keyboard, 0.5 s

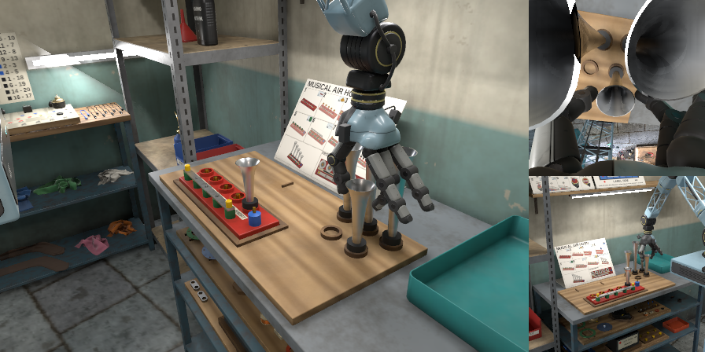R 178 360 685, -1 100 -1, 59 0 -80, 64, tips 0 -45 176, 30 125 157, 0 42 178, -30 122 159. Base. Camera 523, -2 42 91, 100 4 0

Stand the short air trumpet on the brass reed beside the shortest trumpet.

> x17 thumb 0 8 0 middle 0 -8 0
